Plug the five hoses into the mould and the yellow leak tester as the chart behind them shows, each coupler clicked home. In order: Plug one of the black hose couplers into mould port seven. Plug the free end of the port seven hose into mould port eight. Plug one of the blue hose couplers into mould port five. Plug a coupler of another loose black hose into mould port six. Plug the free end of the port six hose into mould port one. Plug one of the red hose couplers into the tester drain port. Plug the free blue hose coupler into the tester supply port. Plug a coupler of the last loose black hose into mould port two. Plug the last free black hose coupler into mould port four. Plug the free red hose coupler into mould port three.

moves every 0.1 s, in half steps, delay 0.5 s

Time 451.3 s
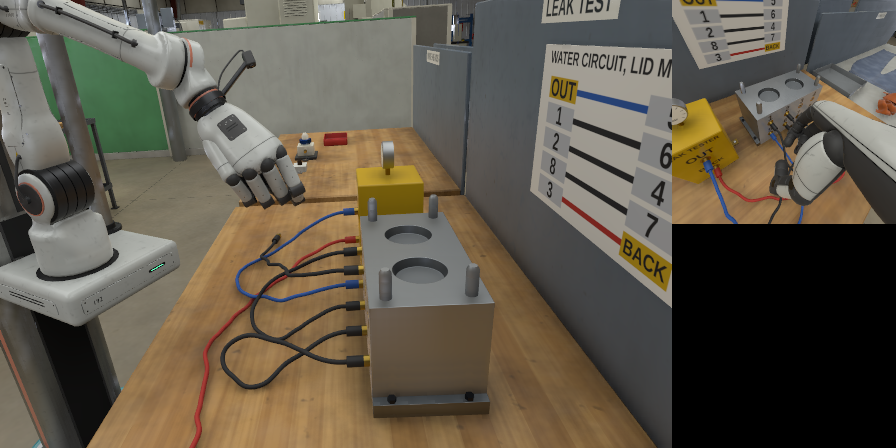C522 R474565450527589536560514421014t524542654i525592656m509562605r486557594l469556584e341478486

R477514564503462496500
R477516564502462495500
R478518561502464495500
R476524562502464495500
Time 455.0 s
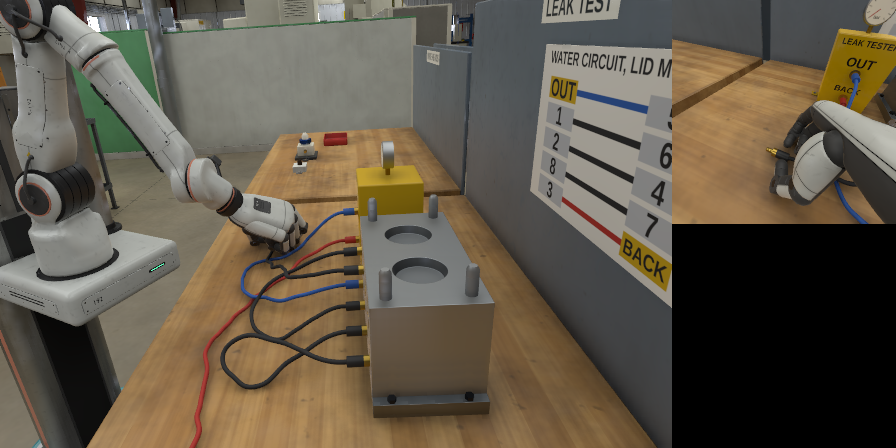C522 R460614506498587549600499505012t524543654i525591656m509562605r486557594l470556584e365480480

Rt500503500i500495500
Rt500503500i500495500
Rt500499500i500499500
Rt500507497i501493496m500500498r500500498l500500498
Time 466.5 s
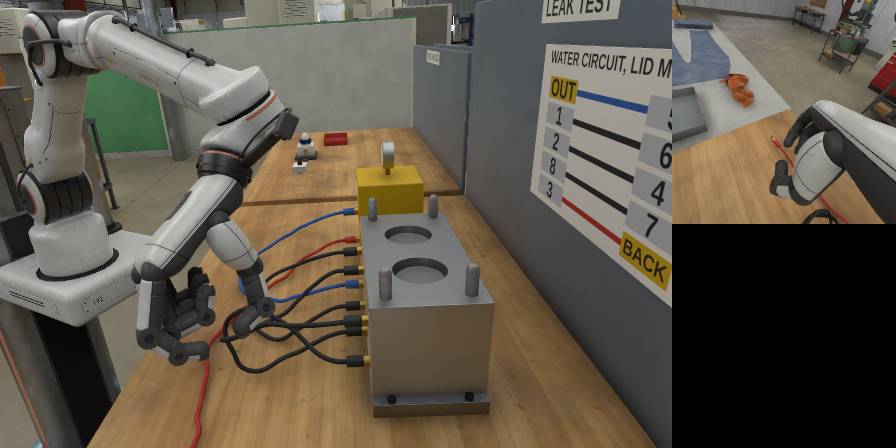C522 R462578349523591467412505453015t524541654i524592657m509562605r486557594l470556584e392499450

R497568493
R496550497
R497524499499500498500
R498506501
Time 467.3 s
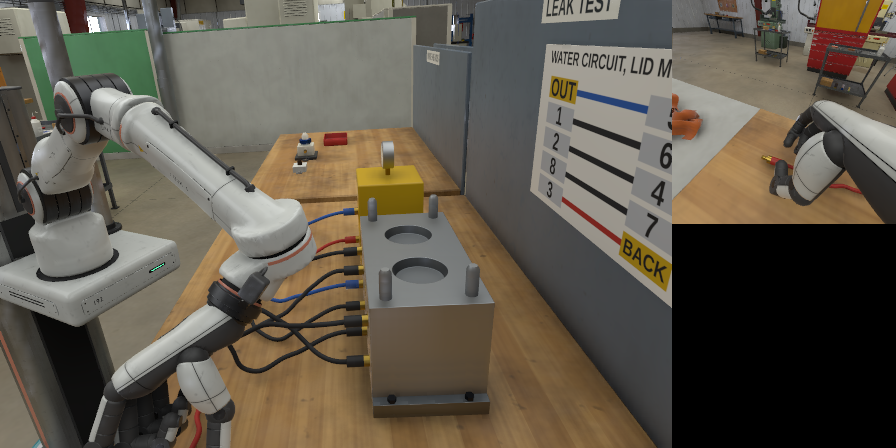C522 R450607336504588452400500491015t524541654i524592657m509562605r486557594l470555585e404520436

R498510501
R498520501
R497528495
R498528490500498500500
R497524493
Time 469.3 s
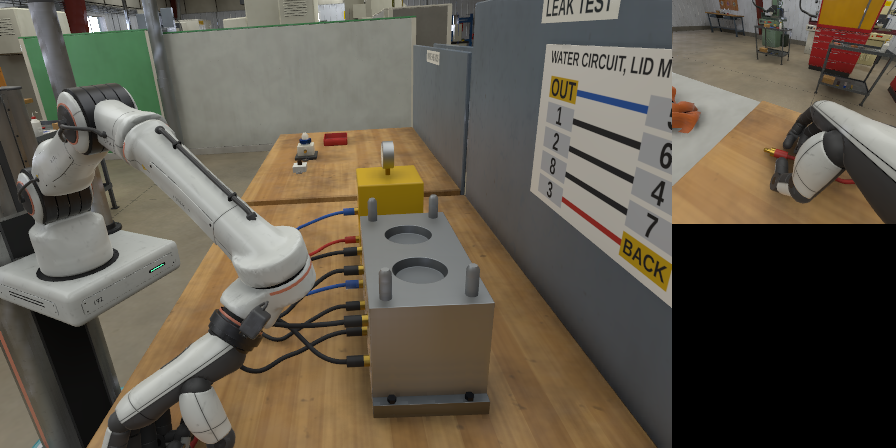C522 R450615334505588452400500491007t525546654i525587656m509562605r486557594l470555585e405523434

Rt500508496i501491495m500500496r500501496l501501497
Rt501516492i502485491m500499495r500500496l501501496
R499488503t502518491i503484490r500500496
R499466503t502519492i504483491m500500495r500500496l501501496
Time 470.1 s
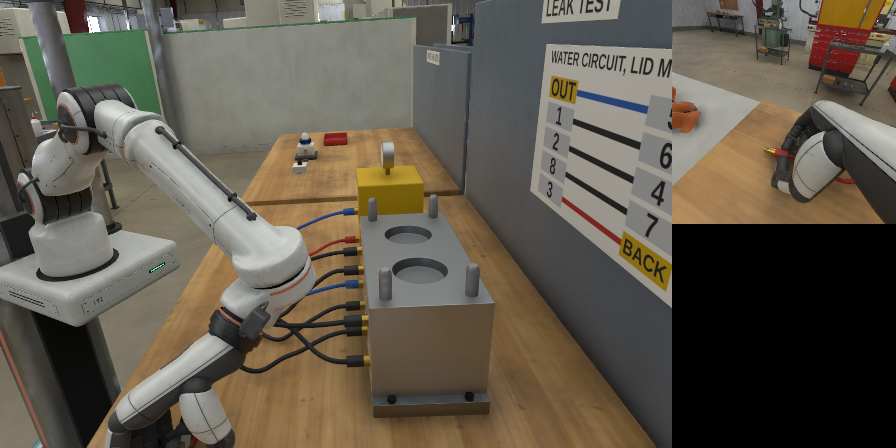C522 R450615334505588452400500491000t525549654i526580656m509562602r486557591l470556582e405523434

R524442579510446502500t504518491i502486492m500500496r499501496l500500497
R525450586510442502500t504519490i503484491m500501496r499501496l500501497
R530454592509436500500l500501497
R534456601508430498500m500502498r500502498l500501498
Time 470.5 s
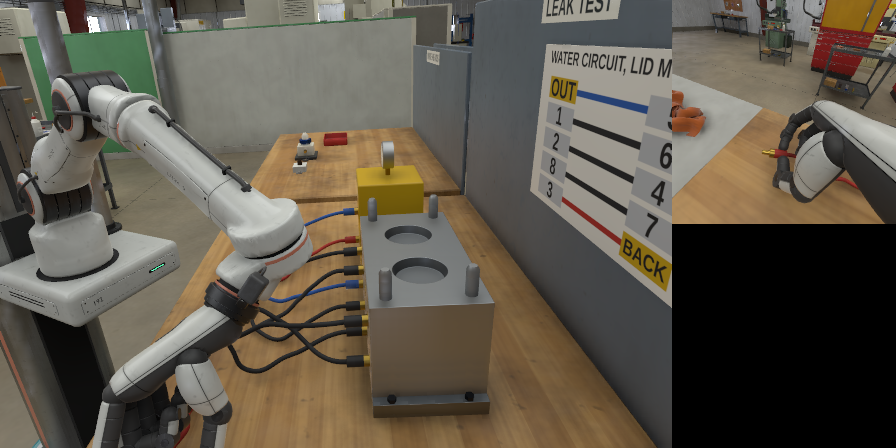C522 R451602337508588454401500484000t523550655i527579656m509561596r486557586l470557578e401513440

R540458607505426497500m500502498r500502499
R546466611505422496500
R551472613504422494500
R558482601502428495500
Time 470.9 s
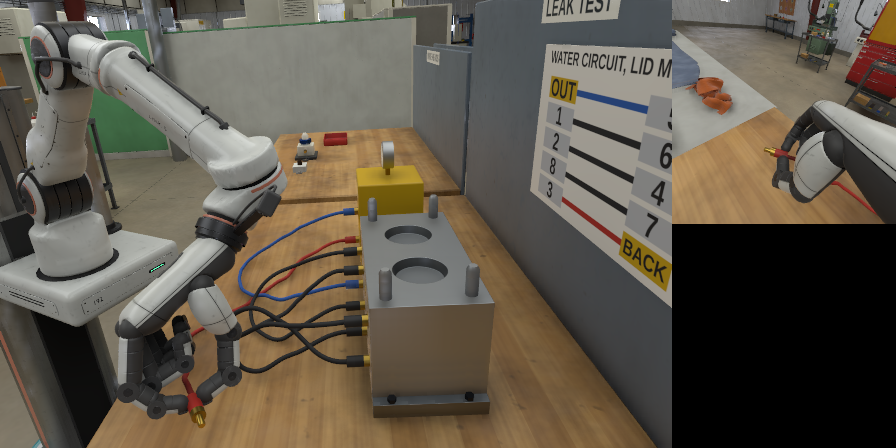C522 R457591355523591466417501445000t524550654i526579656m509562591r486558581l469558574e387493456

R564494585499438494500
R570514555499458494500
R568530523500480496500
R563532503
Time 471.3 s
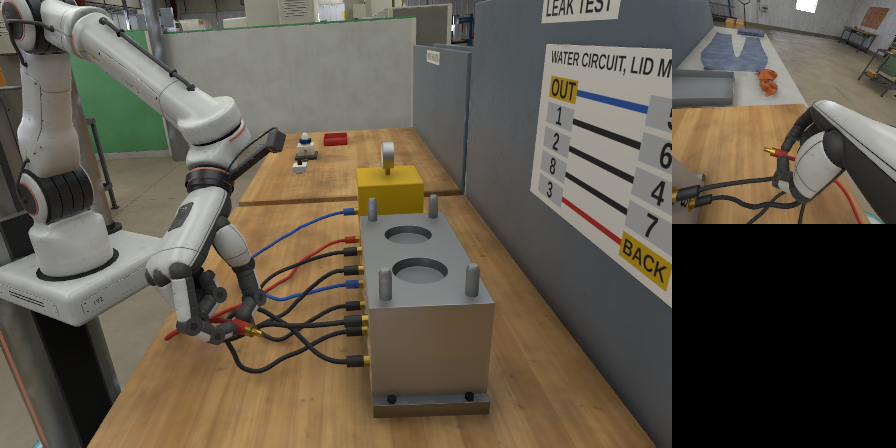C522 R468583379538591487459504409000t524550654i526579656m509564589r486560580l469559572e370482470

R552520498
R530508497
Ri503485492r499501499
Rt504517492i503487493
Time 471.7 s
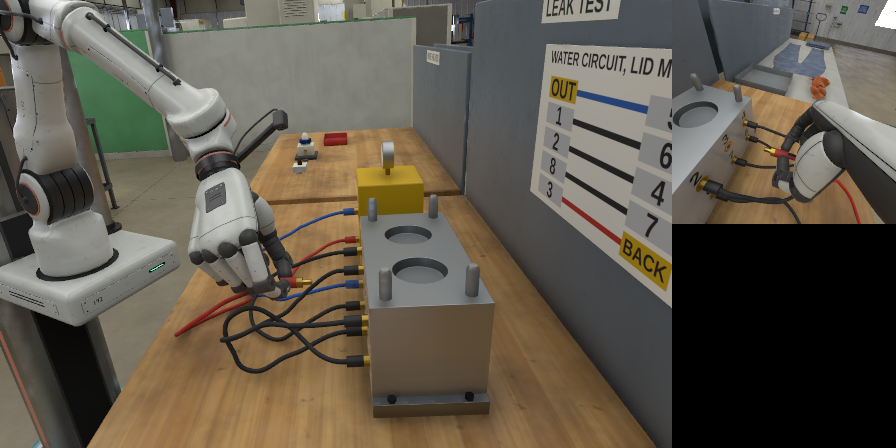C522 R480583395543590501496503400000t524550654i526579656m509564589r486560580l469559572e368481472

Rt503512495i501491496m500500499r500502498l500501499
R499498498t503508496i500494497
Rr500501499
hold
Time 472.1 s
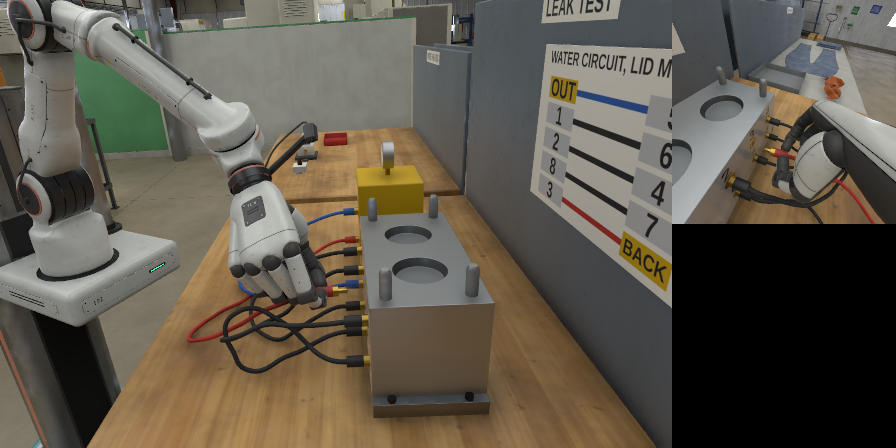C522 R492588396543590503499503400000t524550654i526579656m509564589r486560580l469559572e377485469

Rt501508497m500500501
R504498500501500502500
R513500499502502504500
R520500500
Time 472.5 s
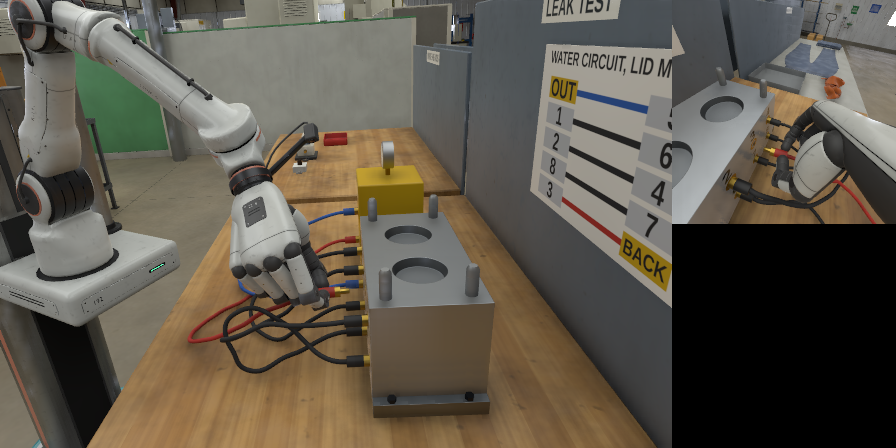C522 R492588396544590502499503400001t526550654i526580657m509564588r486562578l468560571e377485469

R521498501
R515496499
R511498499
R508498498
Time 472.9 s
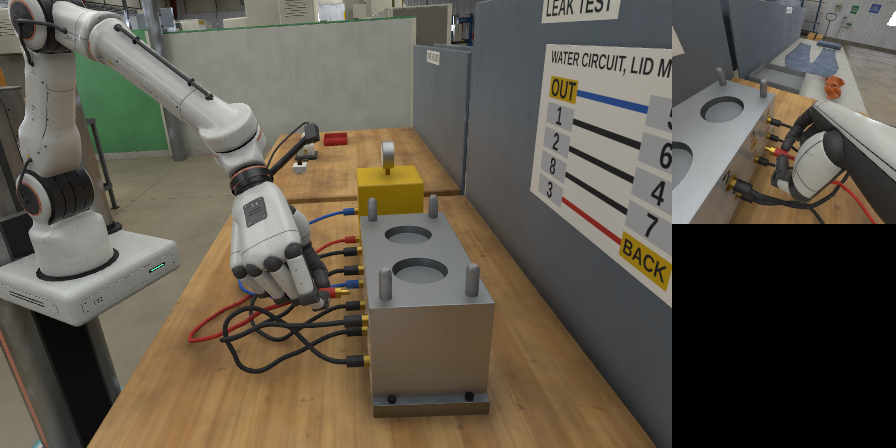C522 R492588396543590503499504400001t526550654i526580657m509564588r486562578l468560571e377485468

R506498499
hold
Ri501492496r500500501l501499501
Rt502510496i502490494
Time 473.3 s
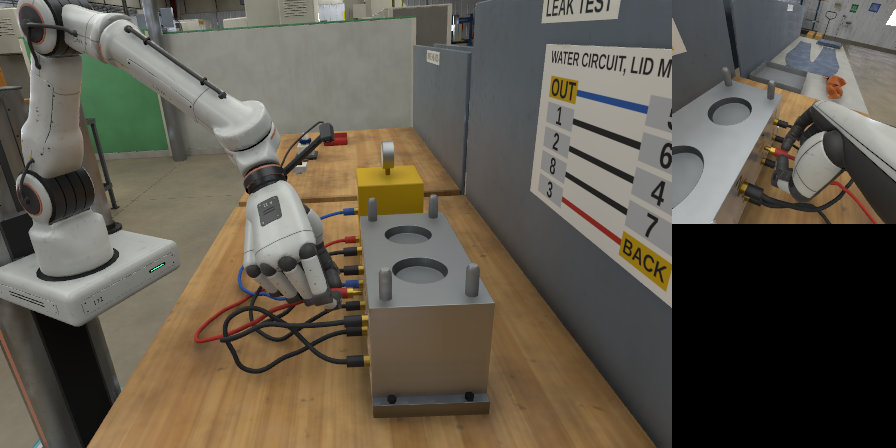C522 R497588396542591503498504400001t526550654i526580657m509564589r486562578l468560571e382487467

Rt502512495i502488493
Rt503514494i503485492
R500498500t504523488i505478486m500499501
R501498502498502501500t505529483i507472481
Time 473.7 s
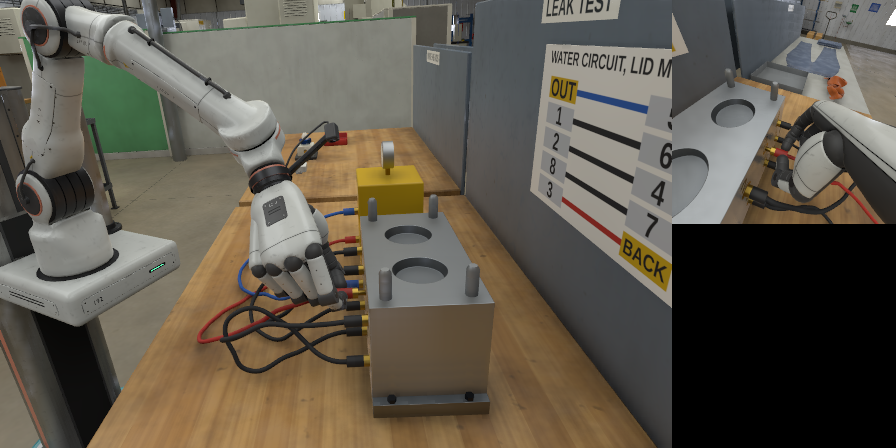C522 R498588395542591503498504400001t525550654i526581657m509564589r486562578l468560571e382487467

R505498502498504501500i506473481
R512498501500506500500t505531483i506472481
R517498503501506502500
R521496503501506502500m500501499
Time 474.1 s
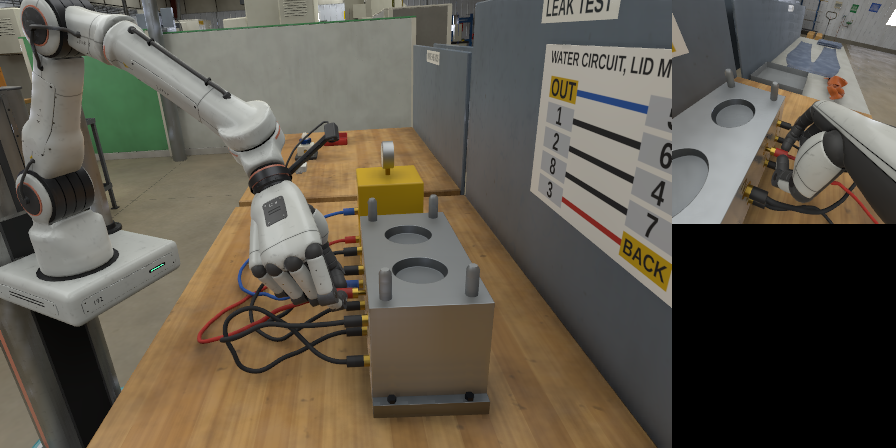C522 R498588395542591503498504400000t525551654i526580656m509564589r486561579l469559572e382487467

R521496503
R525496501500502500500t505530482i506471480
R525496501
R523498502
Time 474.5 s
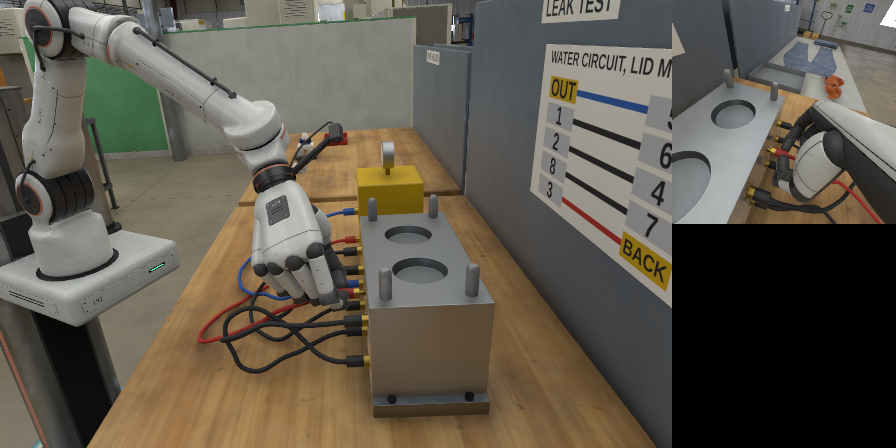C522 R500588396542591501494504400000t524551654i526580656m509563590r486561579l469559572e384488467

hold
R517498503498500501500
hold
R512500503
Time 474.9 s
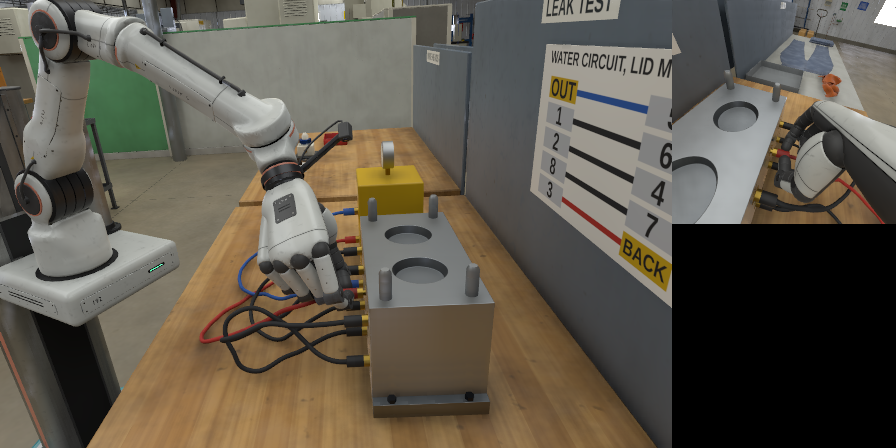C522 R501588396541591500491504400000t520552653i526580657m509564589r486561579l469559572e387490467

hold
R504500500500494500500
R495500498499486498500
R490500498499488498500
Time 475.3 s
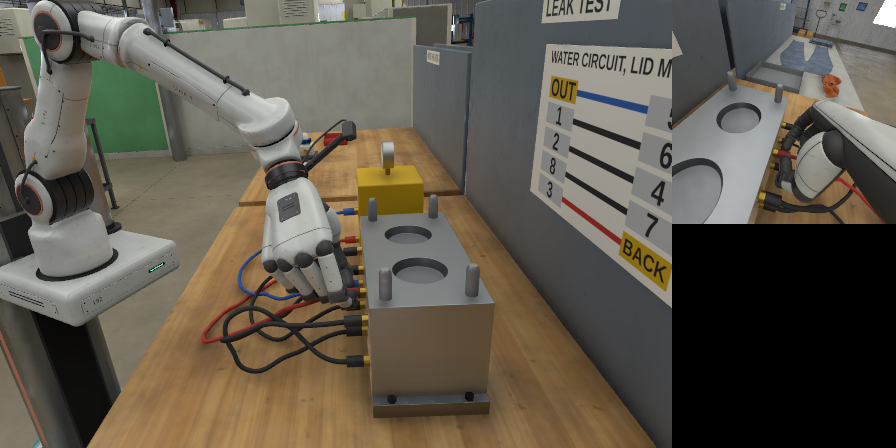C522 R502588396541591500491504401000t520552653i526580657m509564589r486561579l469559572e387490467

Rt508529483i506471480
Rt506525486i505475483m500500499r499500499l500501499
Ri505475484
Rm499500500r500500499
Rt502512495i502488494m500500501l501499500
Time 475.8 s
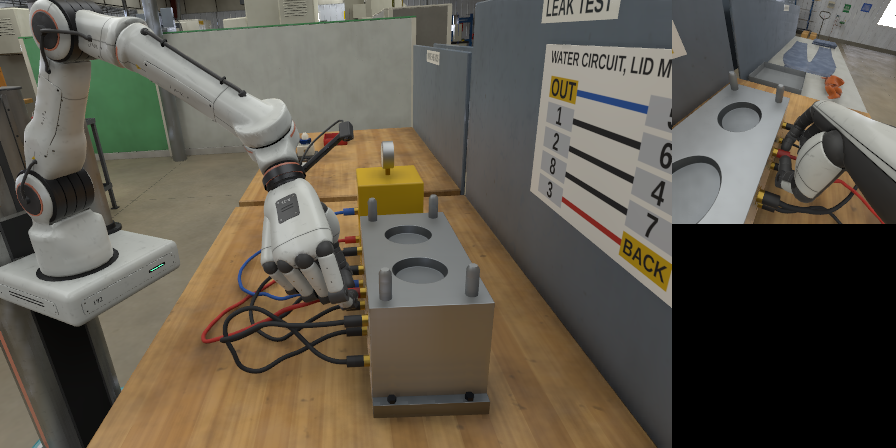C522 R502588396542591501495504400000t521552654i526580657m509564589r486561579l469559572e386489467

R496500502t500499500i501500500r500500501
R498500501i500501500r500500501l500499501
Rt500498500i500502500
Rt500498500i499502500
R497498499502500499500t500496500i499503500
R494488501t501490501i498511499m500498507r500499502l502497503
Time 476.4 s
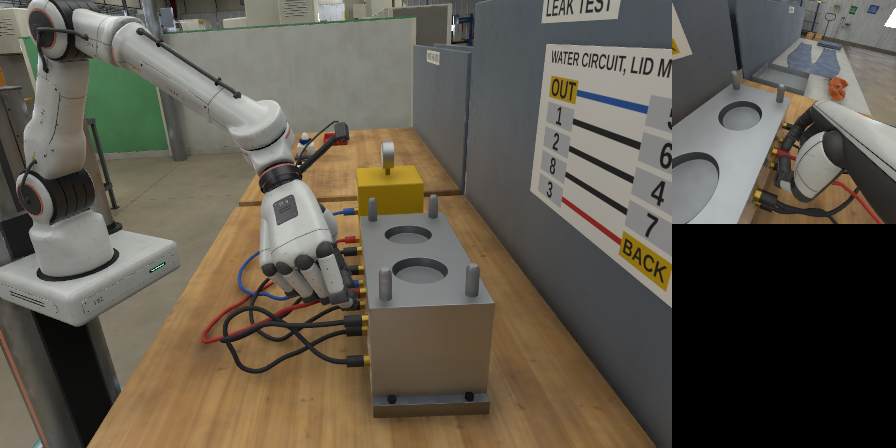C522 R502588395542591502497503400000t522551654i526580657m509564589r486561579l468560572e385489466

R490476502t502491500i499511499m500497510r500497509l501499504
R483462501t502496500i499507499m500497511r500498506l502498508
R473448499t502500500i500501500m499500509l501499505
R460442499m499501506r500497505l501499503
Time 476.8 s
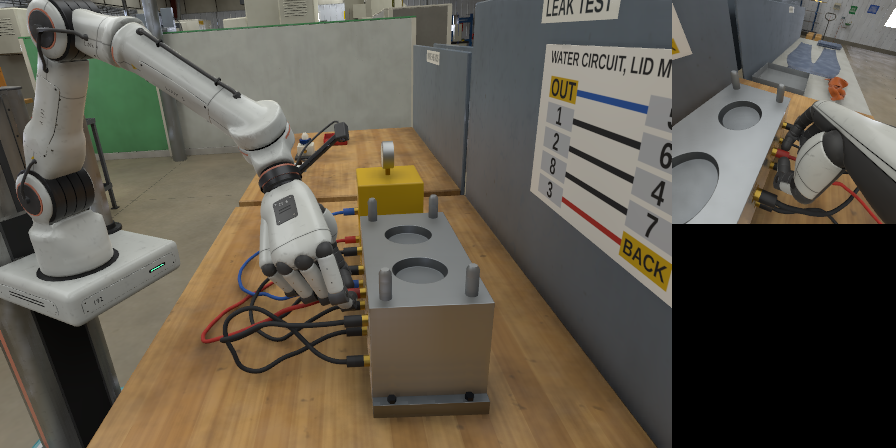C522 R502588395542591502497504400004t521548654i526583657m509564589r486561580l468559572e385489466

R450444497m500501504r500497505l500500502
R440452491499500503500m500500502l500500502
R434462487500500504500r500500503l500500502
R432472488500498504500m500500501r500501502l501500502
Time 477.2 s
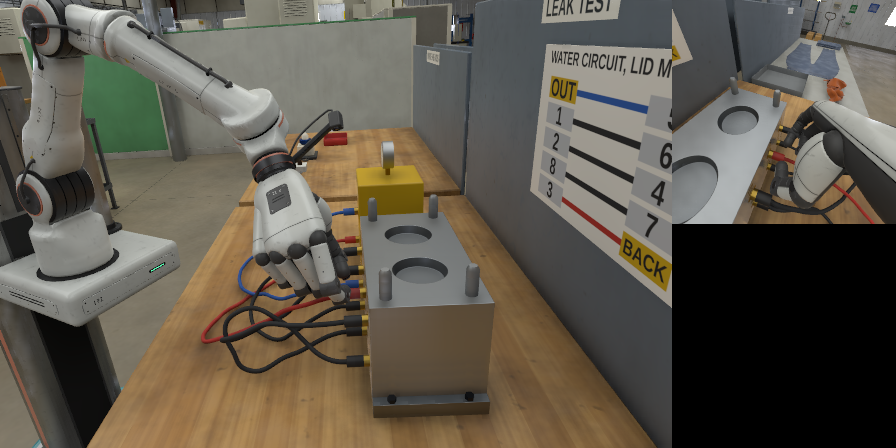C522 R498581396543590503497504400015t524541654i524593656m509561601r486559587l469556579e380486468

R430476487500498504500l501500502
R429480485500500504500r500501501l501500502
R426484484498500505500
R426488484498500505500
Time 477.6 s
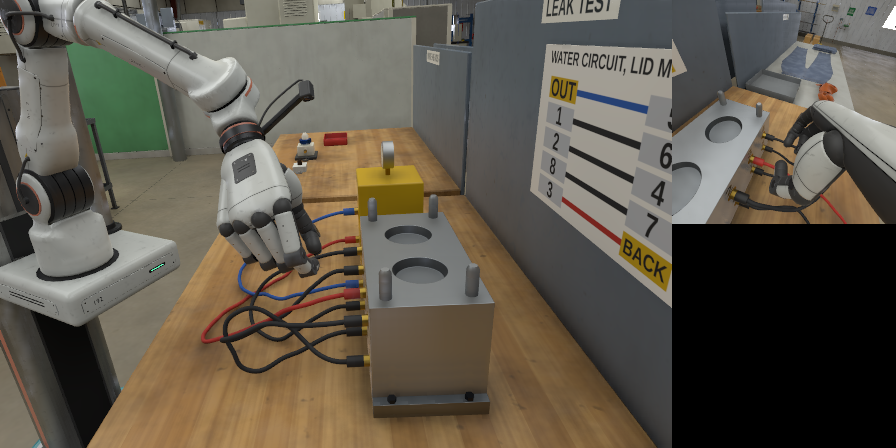C522 R486571394541591502497504400015t524541655i525592656m509562605r486556592l469556582e369481472

R427490486498500505500
R429492485498500505500
R436494486498500505500
R450496488498500505500
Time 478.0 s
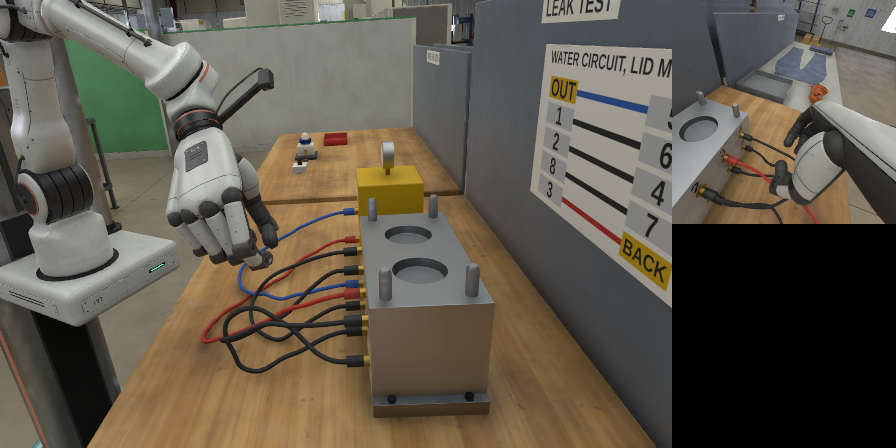C522 R470567391539592502498503400015t524541655i525592656m509562605r486557594l470556584e358479476

R465496492
R481498498
R493498499
hold
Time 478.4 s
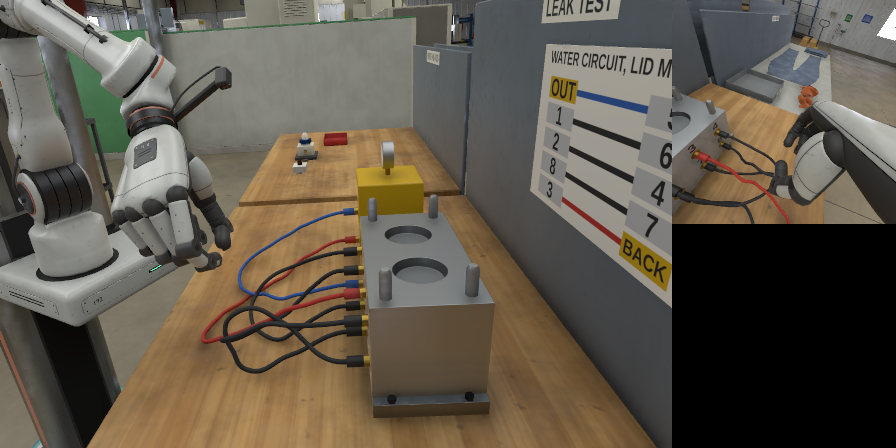C522 R455565387536593501499501400015t524541655i525592656m509562605r486557594l470556584e350478481

hold
hold
hold
hold
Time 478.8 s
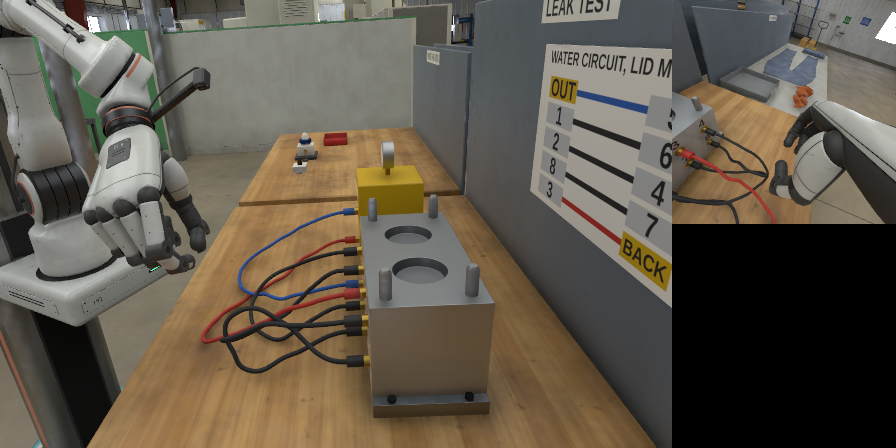C522 R450565386535594500499501400015t524541655i525592656m509562605r486557594l470556584e347478483

hold
hold
hold
hold
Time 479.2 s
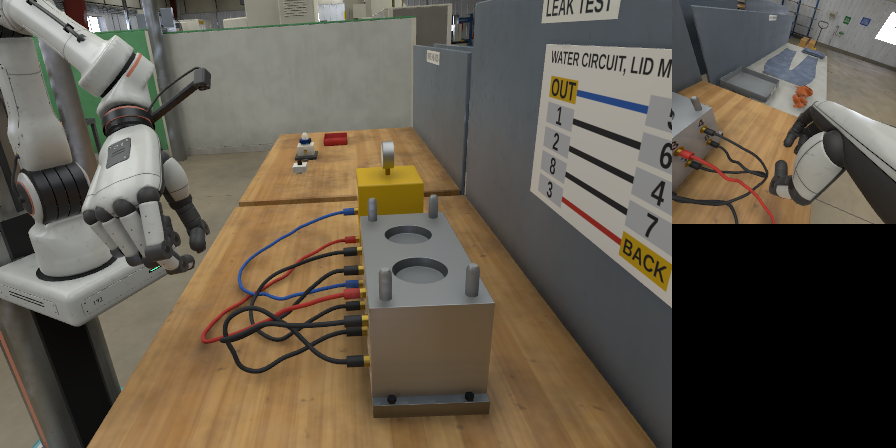C522 R450565386535594500499501400015t524541655i525592656m509562605r486557594l470556584e348478483

hold
hold
hold
hold
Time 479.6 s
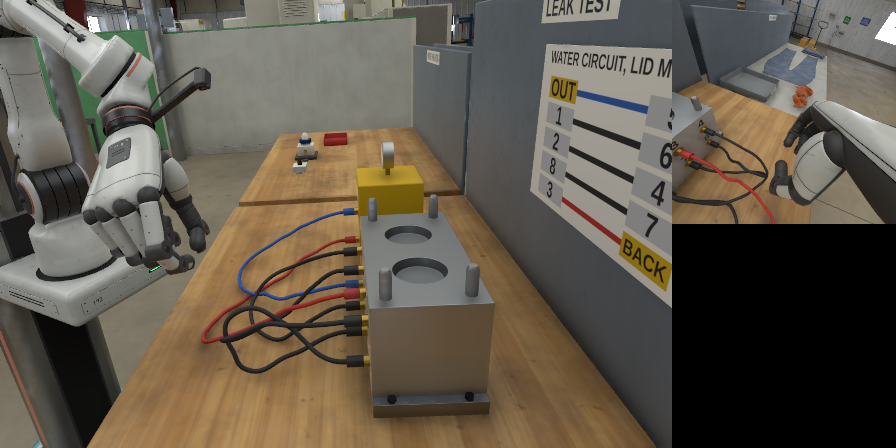C522 R450565386535594500498501400015t524541655i525592656m509562605r486557594l470556584e348478483

done
